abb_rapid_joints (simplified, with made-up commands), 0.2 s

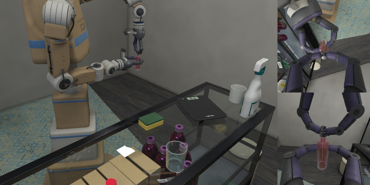R joints -11 -8 -35 98 -2 -5 77, 403 70 141, 81 59 -1, 59 -81 0, 23, tips 0 -22 130, 0 17 130. L joints 114 -3 -118 85 -63 26 100, 395 67 176, 0 0 -100, -20 98 0, 10, tips 0 14 130, 0 -13 131. Torso joints 629. Camera 170 -1243 585, 16 88 -45, 99 -17 2
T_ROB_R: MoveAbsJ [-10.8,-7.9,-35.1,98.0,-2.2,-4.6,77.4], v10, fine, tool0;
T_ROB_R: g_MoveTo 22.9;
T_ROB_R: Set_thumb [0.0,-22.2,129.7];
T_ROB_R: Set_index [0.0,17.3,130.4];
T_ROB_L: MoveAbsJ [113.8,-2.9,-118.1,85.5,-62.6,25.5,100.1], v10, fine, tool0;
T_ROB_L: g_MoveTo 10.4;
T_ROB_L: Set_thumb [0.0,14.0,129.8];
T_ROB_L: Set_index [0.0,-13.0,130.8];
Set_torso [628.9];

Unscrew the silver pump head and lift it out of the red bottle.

T_ROB_R: MoveAbsJ [-10.8,-7.9,-35.1,97.7,-2.2,-4.3,77.4], v10, fine, tool0;
T_ROB_R: g_MoveTo 8.3;
T_ROB_R: Set_thumb [0.0,-3.0,118.4];
T_ROB_R: Set_index [0.0,-12.1,109.5];
T_ROB_L: MoveAbsJ [114.2,-2.8,-117.8,85.8,-62.8,25.7,100.3], v20, fine, tool0;
T_ROB_L: g_MoveTo 0.0;
T_ROB_L: Set_thumb [0.0,5.9,124.8];
T_ROB_L: Set_index [0.0,1.0,121.8];
